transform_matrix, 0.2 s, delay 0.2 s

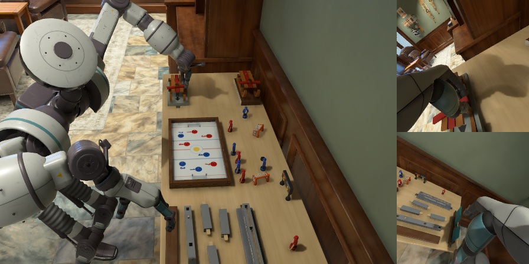R 542 -400 367, 0 0 -100, 100 0 0, 119, tips 21 -14 152, 30 130 154, 6 130 155. L 426 771 100, -1 0 -100, 36 -93 -1, 14, tips 21 -41 153, 33 -75 154, 9 -75 154. Base. Camera 766 -932 1127, -12 77 -63, 99 16 2
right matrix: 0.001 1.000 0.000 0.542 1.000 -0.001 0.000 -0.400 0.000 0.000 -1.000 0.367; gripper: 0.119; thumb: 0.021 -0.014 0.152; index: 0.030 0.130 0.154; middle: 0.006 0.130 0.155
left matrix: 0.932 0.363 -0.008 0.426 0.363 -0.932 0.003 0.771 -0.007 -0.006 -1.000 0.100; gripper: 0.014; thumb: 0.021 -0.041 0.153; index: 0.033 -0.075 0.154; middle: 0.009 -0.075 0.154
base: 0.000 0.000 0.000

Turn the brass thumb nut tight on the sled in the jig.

left matrix: 0.964 0.265 -0.009 0.427 0.265 -0.964 -0.002 0.766 -0.010 0.000 -1.000 0.097; gripper: 0.000; thumb: 0.022 -0.048 0.152; index: 0.033 -0.073 0.154; middle: 0.008 -0.073 0.153
